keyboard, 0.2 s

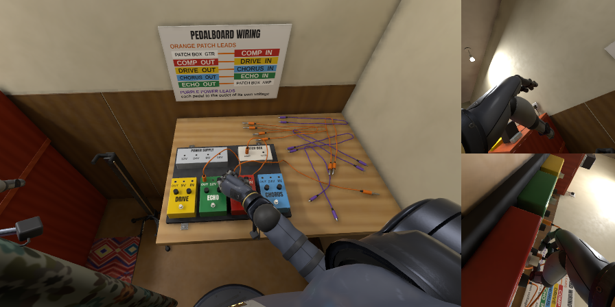R 14 605 393, 11 38 92, -99 -4 14, 15, tips 17 26 106, 17 67 108, 6 44 65, -10 42 58, -22 41 52. L -448 312 243, -34 50 80, 20 87 -46, 96, tips 15 12 123, 21 -106 124, 4 -106 125, -13 -107 122, -28 -104 102. Base. Head -23 51. Camera 680, 0 77 63, 100 0 0

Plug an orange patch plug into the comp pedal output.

R> a2 r15 s15 k3 z18 thumb 0 -4 1 index 0 3 2 middle 0 0 4 ring 0 -1 2 little 0 0 1
